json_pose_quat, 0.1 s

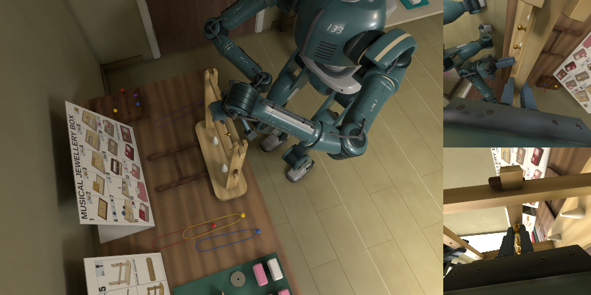R 473 -11 170, 98 17 -5, -2 -15 -99, 12. L 512 52 328, -10 -42 -90, 96 -29 3, 14. Base. Camera 796 450 1097, -24 -36 -90, -81 58 -2
{"right": {"position": [0.473, -0.011, 0.170], "rotation": [0.495, -0.587, 0.425, -0.479], "gripper": 0.012}, "left": {"position": [0.512, 0.052, 0.328], "rotation": [0.145, 0.785, 0.577, -0.170], "gripper": 0.014}, "base": [0.000, 0.000, 0.000]}

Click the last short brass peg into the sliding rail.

{"right": {"position": [0.476, -0.012, 0.170], "rotation": [0.494, -0.586, 0.426, -0.480], "gripper": 0.026}, "left": {"position": [0.510, 0.053, 0.312], "rotation": [0.127, 0.786, 0.579, -0.175], "gripper": 0.000}}
